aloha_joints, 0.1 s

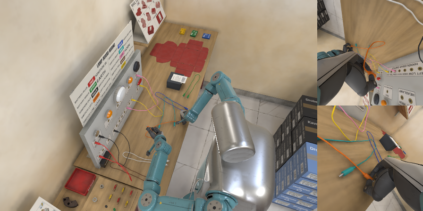R joints 76 72 -123 119 23 -76 139, 333 -437 -5, 0 0 -100, 46 -89 0, 0, tips 18 36 104, 19 57 106, 6 44 71. L joints 65 6 -86 96 17 -40 -79, 490 -185 201, 86 -50 0, 35 61 71, 1, tips 18 -35 106, 19 -56 107, 7 -45 62. Torso joints 353. Base. Camera 191 532 1329, 20 -61 -77, -95 -32 0
[1.141, 0.112, -1.500, 1.672, 0.295, -0.698, -1.386, 0.01, 0.018, -0.035, 0.106, 0.019, -0.056, 0.107, 0.007, -0.045, 0.062, 1.320, 1.264, -2.140, 2.073, 0.394, -1.327, 2.418, 0.00, 0.018, 0.036, 0.104, 0.019, 0.057, 0.106, 0.006, 0.044, 0.071, 0.353, 0.000, 0.000, 0.000]

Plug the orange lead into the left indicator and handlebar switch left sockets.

[1.141, 0.112, -1.500, 1.673, 0.295, -0.699, -1.386, 0.00, 0.019, -0.043, 0.103, 0.020, -0.048, 0.102, 0.007, -0.044, 0.063, 1.367, 1.320, -2.111, 2.132, 0.428, -1.357, 2.344, 0.00, 0.019, 0.049, 0.099, 0.021, 0.044, 0.100, 0.006, 0.044, 0.068, 0.353, 0.000, 0.000, 0.000]
